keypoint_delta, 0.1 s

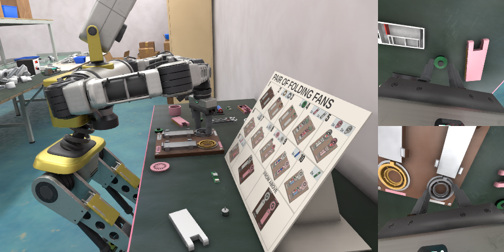R 34 370 1017, 0 100 0, -55 0 83, 56. L 22 377 1216, 0 100 0, -100 0 -7, 34. Base. Camera 1155, -2 33 94, 100 5 0

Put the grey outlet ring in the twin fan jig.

R500504500496500505504500495 L500504500500500500500500500 B500500500
